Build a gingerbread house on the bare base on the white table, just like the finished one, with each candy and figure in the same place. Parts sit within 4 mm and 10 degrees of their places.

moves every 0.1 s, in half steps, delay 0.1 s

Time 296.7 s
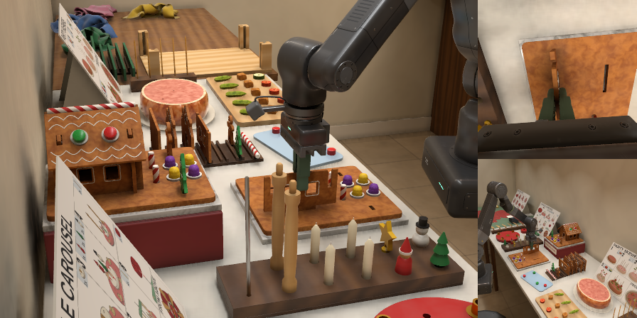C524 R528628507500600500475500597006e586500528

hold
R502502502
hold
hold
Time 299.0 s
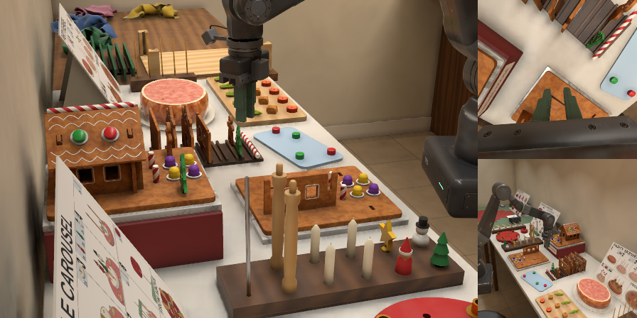C524 R499608551501600499563500578020e577501551

R437492594502560502500
R439498594500558502500
R444502588500554502500
R457510567502542500500
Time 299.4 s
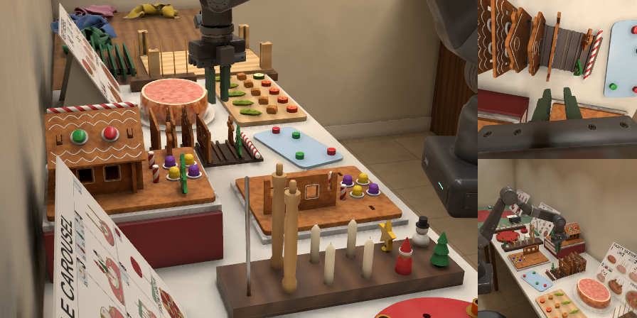C524 R487607569500600499589500546020e569505558

R471516542502526500500
R487512521500512502500
R498504506500504502500
hold
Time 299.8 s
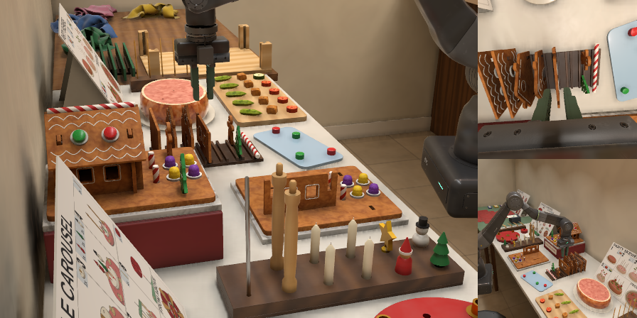C524 R480610580500600499597500525020e562511563

hold
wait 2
R502498498
hold
R502498498
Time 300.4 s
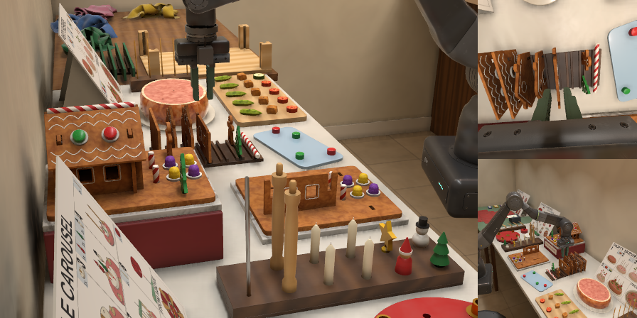C524 R480610580500600500597501525020e562511563

hold
hold
R502528498
R502558498
R500574498
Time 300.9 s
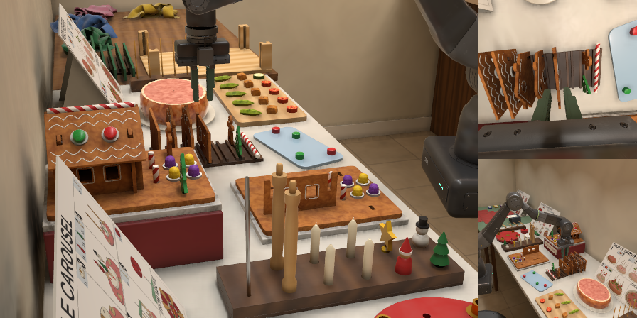C524 R480612580499600500597501525020e562512563

R500572500502500500500
R502560500
R502542500
R502520500
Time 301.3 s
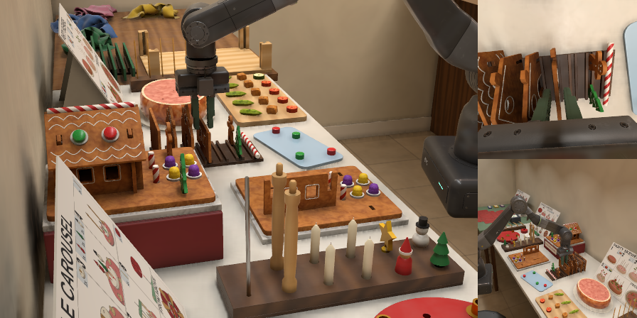C524 R480629580500600500597500525020e555518563

hold
hold
hold
R500500500500500500487
hold
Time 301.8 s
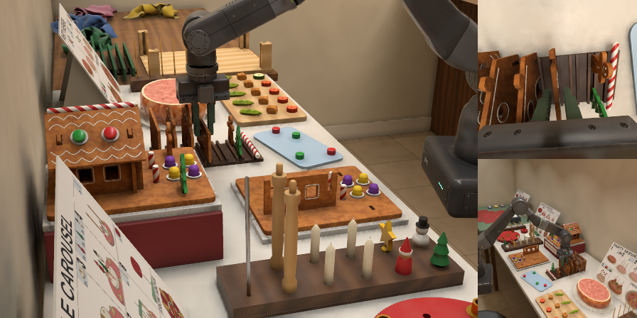C524 R480630580500600500597500525020e554519563

hold
hold
hold
hold
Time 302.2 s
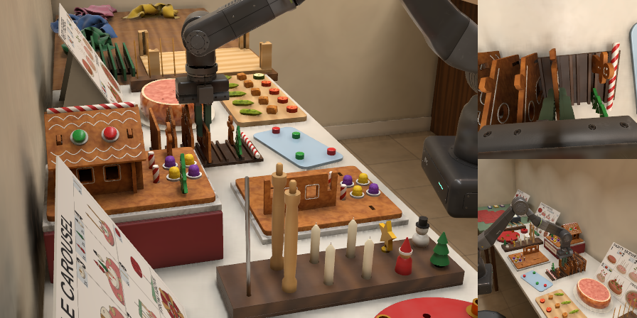C524 R480631580500600500597500525006e554519563

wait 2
R502484500
R504472496500496500500
R517464483500484500500
R532460466500468500500
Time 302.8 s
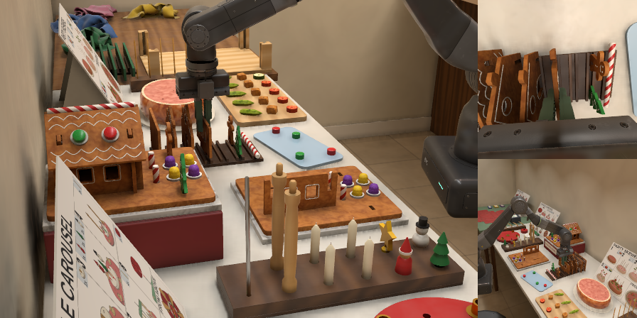C524 R480627579500600500596500527006e556517562

R550464447500450500500
R561470434500438500500
R567476428500434500500
R567482428500432498500
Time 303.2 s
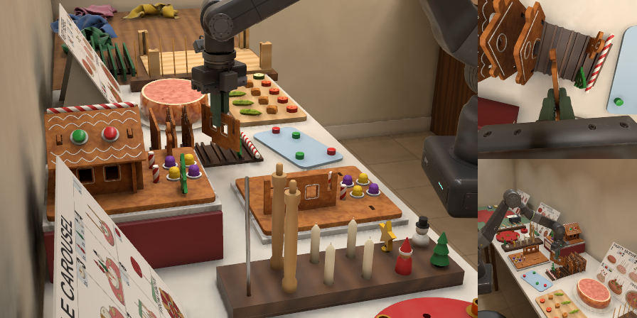C524 R491620566500600500577500563006e565508557

R567486428500432498500
R567490428498432500500
R567492428498432500500
R567496428500432498500
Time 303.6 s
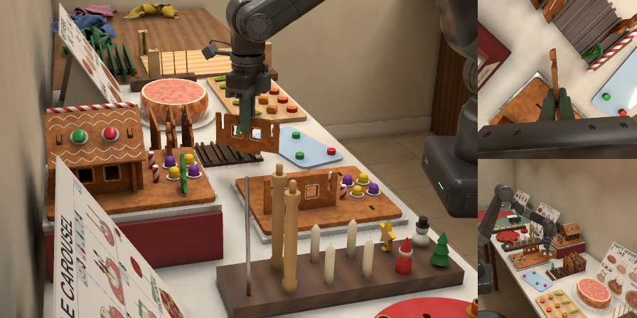C524 R508617548499600500528500596006e579499548

R567502428500432498500
R563508434500436500500
R548516449500452500500
R530520468498468500500
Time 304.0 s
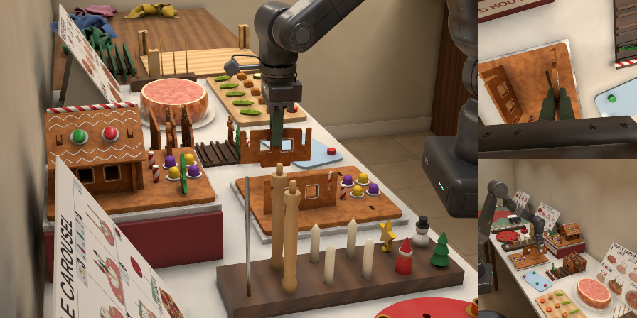C524 R519619534500600501485499599006e586496543

R515514485498484500500
hold
hold
R502498502
hold
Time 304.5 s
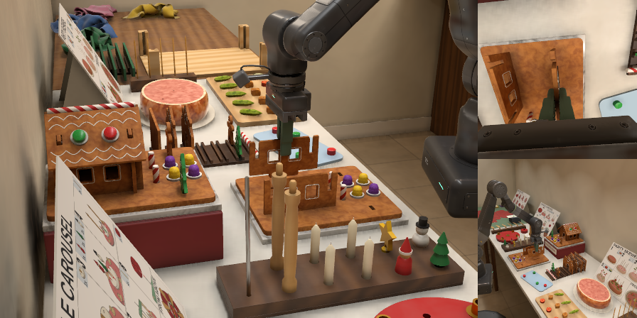C524 R522621531500600500475500597006e587497541

hold
hold
R502498502
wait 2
R502508502
R502518502
R502522500
R502518500
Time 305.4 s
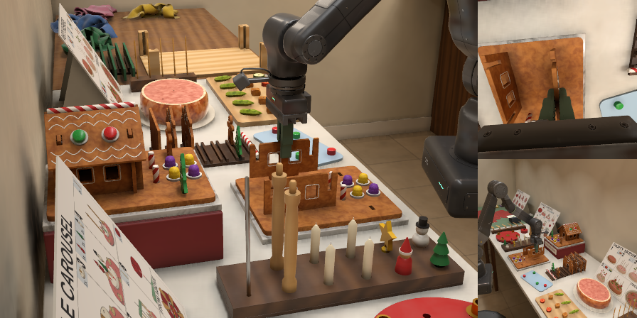C524 R522624531500600500475500597006e584498540

R502512500
R502506502
R502506502
R502508500
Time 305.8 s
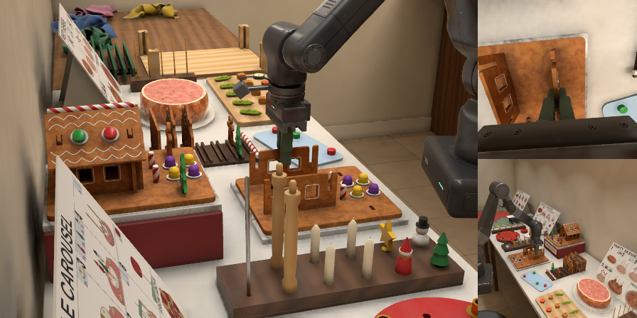C524 R522627531500600500475500597006e583499540

hold
hold
hold
R502506502
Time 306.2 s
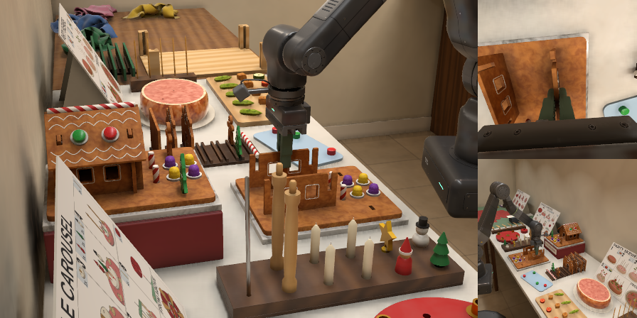C524 R522628531500600500475500597006e582499539

R502510502
R502508502
hold
hold
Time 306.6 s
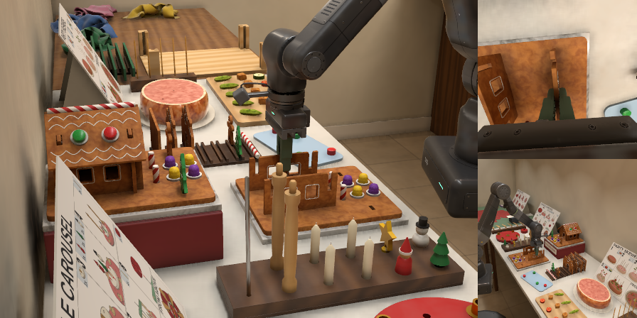C524 R522630531500600500475500597006e581500539

R502498500500500500514
hold
hold
hold
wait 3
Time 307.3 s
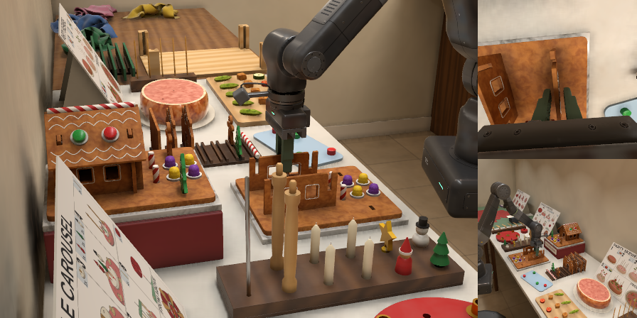C524 R522630531500600500475500597020e581500539

hold
R502472502
R500446504500502500500
R487436517500514500500
R466440532500530500500
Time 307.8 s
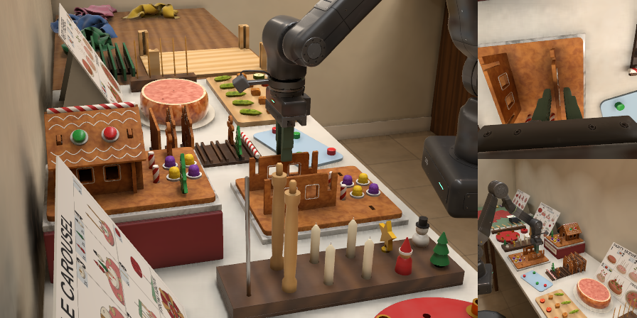C524 R521622532500600500477500597020e585497541

R444448550500548500500
R430456563500562500500
R425464571500568500500
R425470571500570500500
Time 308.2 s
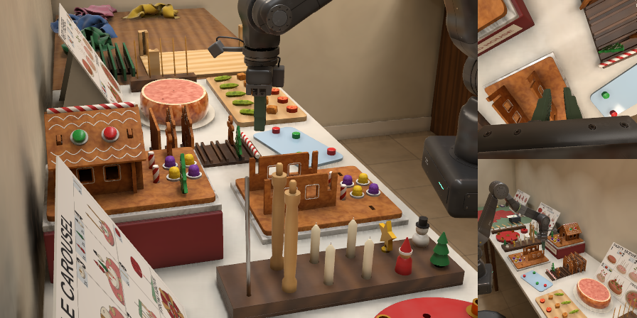C524 R508611544500600500517500599020e584497547

R425474569500570500500
R423476569500568500500
R423478571500568500500
R425482569502568500500
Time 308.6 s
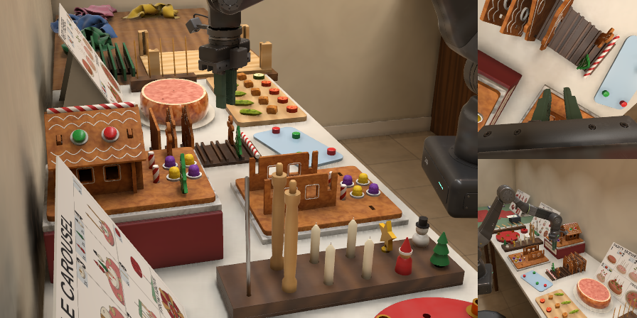C524 R489605562501600499570500571020e571504555

R425488567502566500500
R430496563500564502500
R446508550500550502500
R466514534500532502500
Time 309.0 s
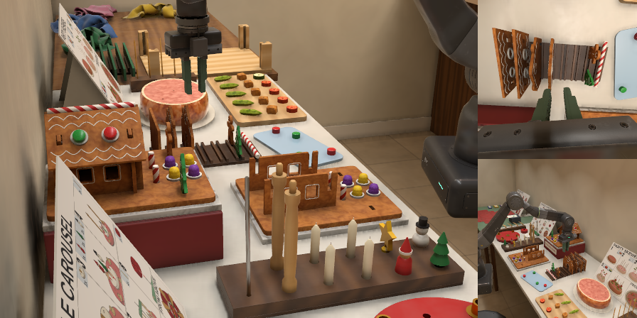C524 R475604575501600499594500535020e562511560

R485510515502516502500
R498504504
hold
hold
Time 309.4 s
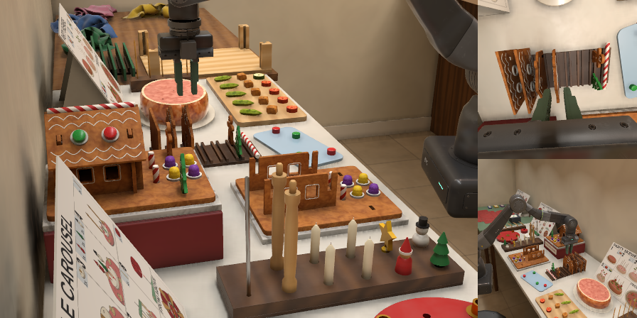C524 R472606578500600500597500525020e558515562

hold
hold
R500520498
R498542498498500500500
R498552498
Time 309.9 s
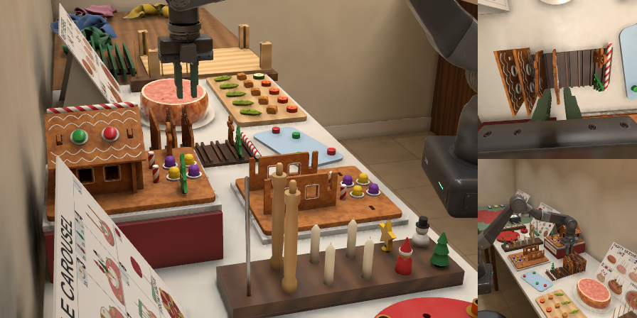C524 R471611578500600500597500525020e556517562

R500548500
R502540500
R502530500
R502514500
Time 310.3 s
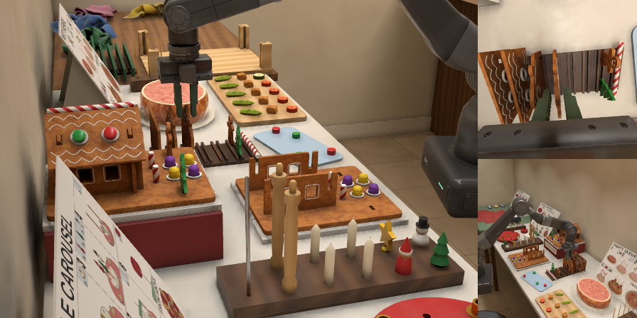C524 R471620578500600499597500525020e553520562

hold
R502498500
hold
R502500500500500500487
hold
R502498500
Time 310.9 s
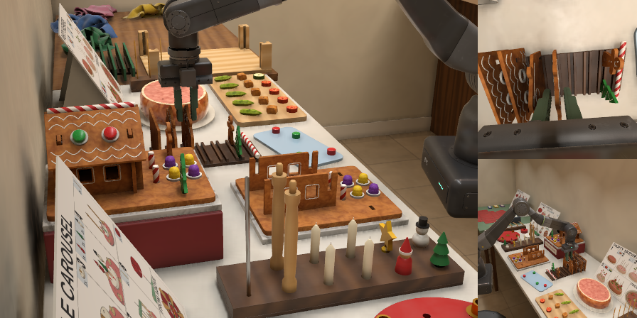C524 R471621578500600499597500525014e553521562

hold
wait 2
R502486500
R504472496
R521458485
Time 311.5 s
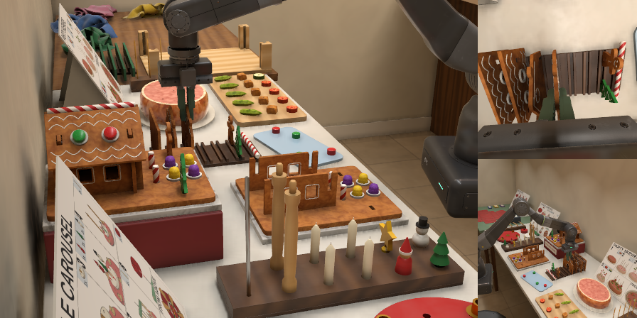C524 R471620578500600499597500525006e553520562

R540448471
R561444452
R578444439
R587446432
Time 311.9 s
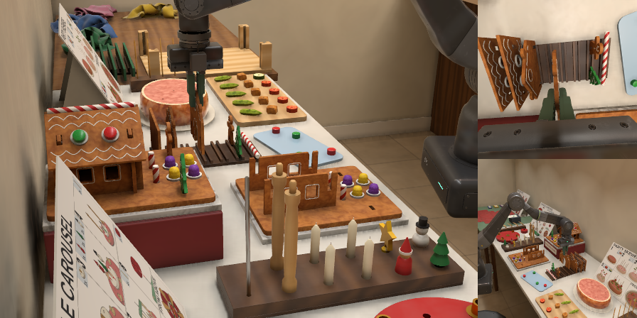C524 R479610571500600499597500525006e562511559

R591450430
R591454430500500498500
R591458430
R591462430
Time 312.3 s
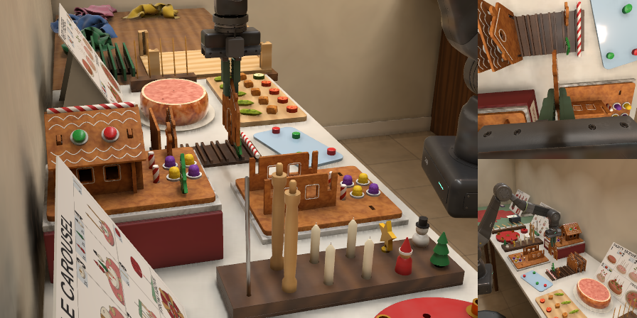C524 R498599555500600500597500525006e581498553

R593464428
R595468428
R595474428
R595486428
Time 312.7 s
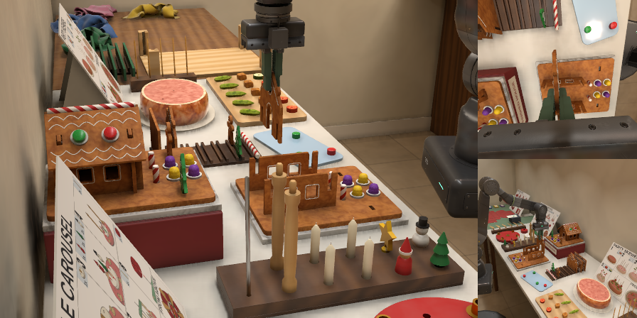C524 R521590537500600500597500525006e604488550

R591498430
R566516448
R538528471
R517522487
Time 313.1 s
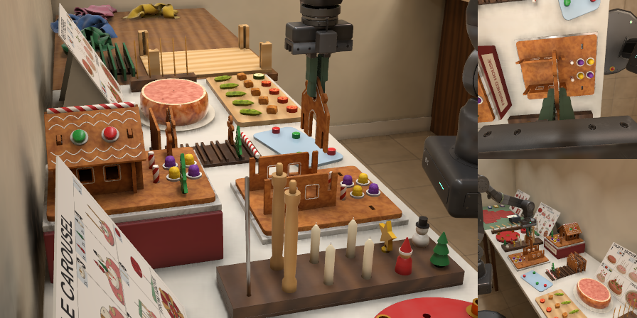C524 R537592524500600500597500525006e613486549

hold
hold
hold
hold
R502518500
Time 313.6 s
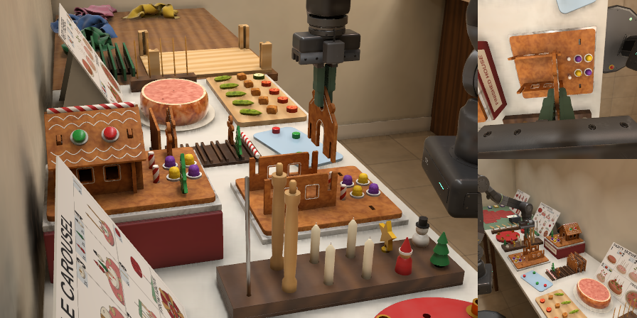C524 R538594522500600500597500525006e612486548

R502534500
R500536502
R500530502
R502532502
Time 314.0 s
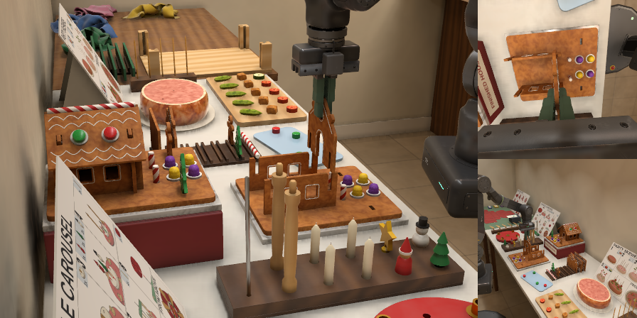C524 R538600522500600500597500525006e609487546

R502536500
R500532500
R502526502
R502520502
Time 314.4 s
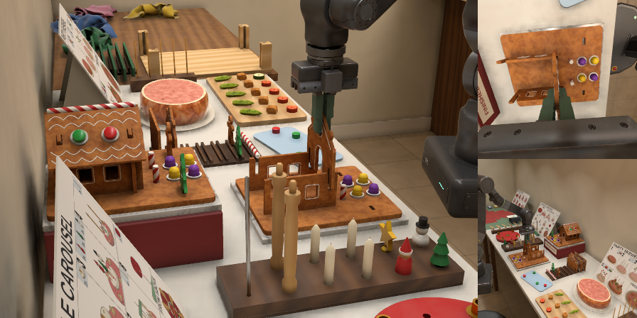C524 R538608522501600500597500525006e605489544

R502520500
R502526500
R500528502
R500526502
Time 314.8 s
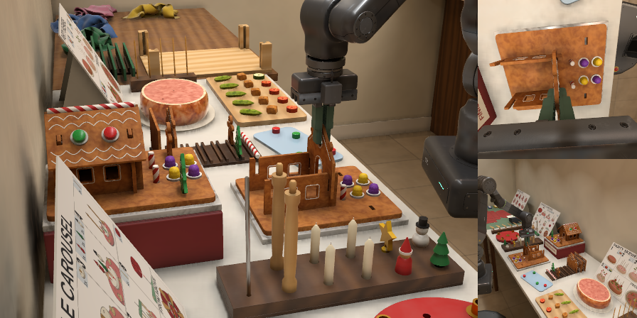C524 R538614522500600500597500525006e601490541

R502522502
hold
hold
hold
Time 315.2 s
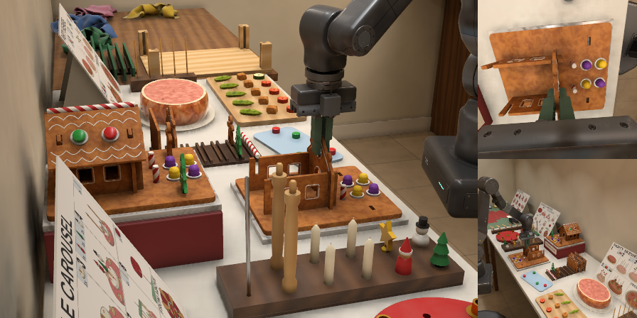C524 R538617523500600500597500525006e599491540

R502500500500500500514
hold
hold
hold
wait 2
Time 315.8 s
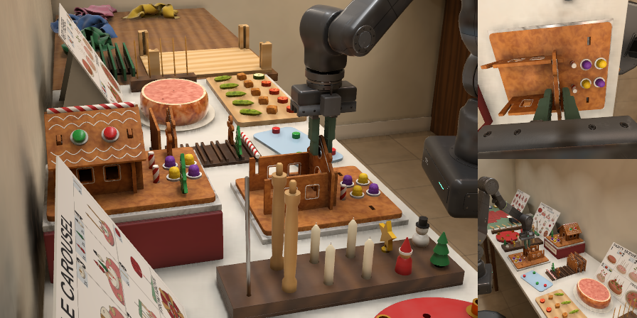C524 R538617522500600500597500525020e599491540

hold
hold
R500472502
R498444504
R483436515
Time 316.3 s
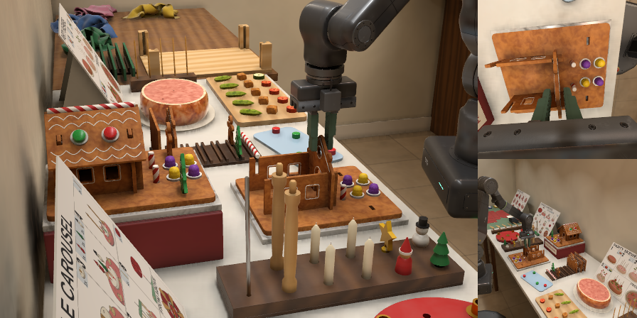C524 R538611523500600500597500525020e603490543

R460444529
R431460547
R412476562
R401486567
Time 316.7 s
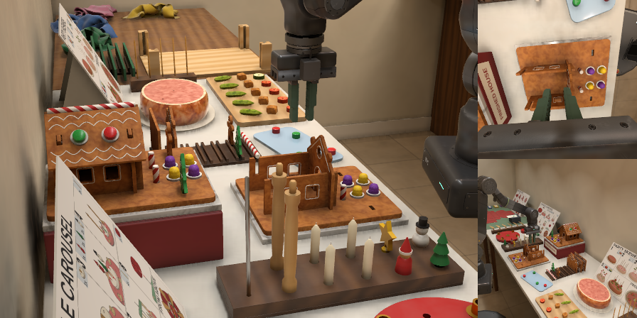C524 R524602533501600499597500525020e598490547

R401488567
R401492567
R401494569
R401496569
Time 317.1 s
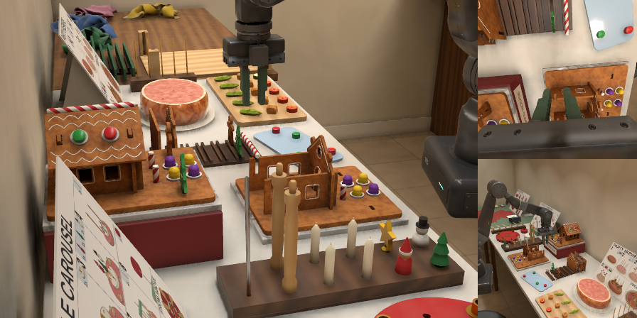C524 R504600546501600499597499525020e587495549

R403498568
R403502568
R401504567
R403510568
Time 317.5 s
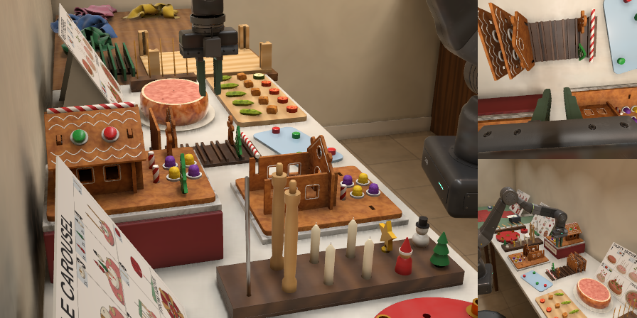C524 R479601564501600500597499525020e565509556

R409516564
R430520549
R456522531
R481514513
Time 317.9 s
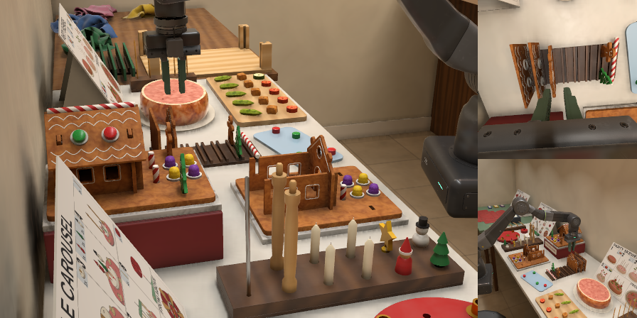C524 R464605575501600499597499525020e552522561

R496504504
hold
hold
hold
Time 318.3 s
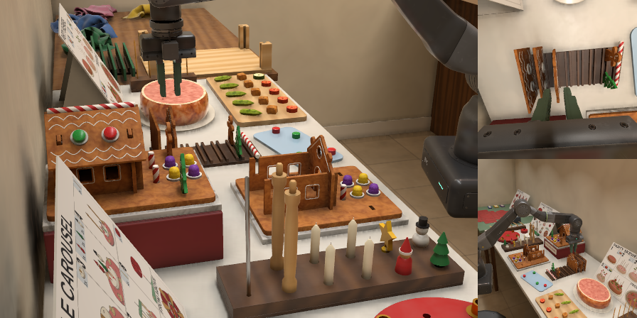C524 R463606576501600500597500525020e551523561

hold
R502498498
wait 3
R502520498
R500542498502500502500
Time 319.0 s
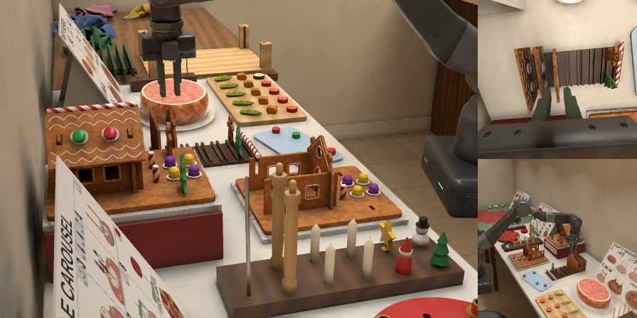C524 R463606575500600500597500525020e551523561

R498552498
R500550498
R502542500
R502528500
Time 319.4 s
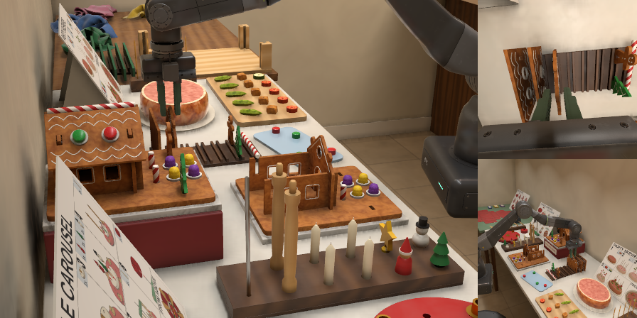C524 R462618575500600501597500525020e549526560

R504514500
hold
R502498500
hold
R502498500500500500487
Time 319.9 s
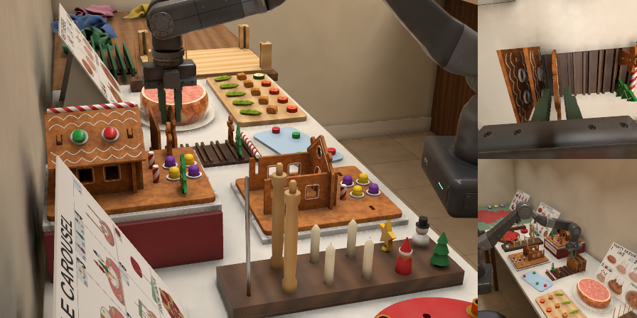C524 R462621575500600501597500525020e548527560

R502498500
hold
hold
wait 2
R502486500
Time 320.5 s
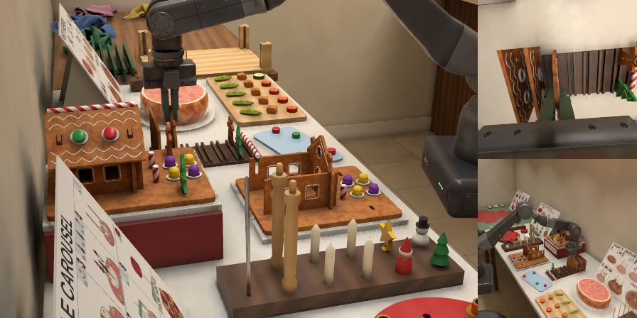C524 R462621575500600501597500525006e548527560

R504472498
R513462485
R528456470
R546450449
